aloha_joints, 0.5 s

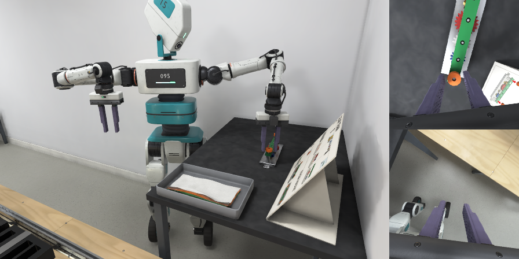R joints 94 51 -80 120 99 -100 67, 382 -204 183, 0 -1 -100, 4 -100 1, 40. L joints 14 106 -31 111 99 -69 -166, 327 496 81, 0 0 -100, -2 100 0, 42. Torso joints 392. Base. Camera 1315 287 538, -93 -12 -35, -11 99 -3
[0.251, 1.847, -0.549, 1.944, 1.727, -1.208, -2.891, 0.33, 1.646, 0.895, -1.399, 2.086, 1.721, -1.753, 1.169, 0.31, 0.392, 0.000, 0.000, 0.000]

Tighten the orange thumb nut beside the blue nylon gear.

[0.196, 1.872, -0.517, 1.944, 1.748, -1.180, -2.086, 0.33, 1.646, 0.895, -1.399, 2.086, 1.721, -1.753, 1.169, 0.31, 0.392, 0.000, 0.000, 0.000]
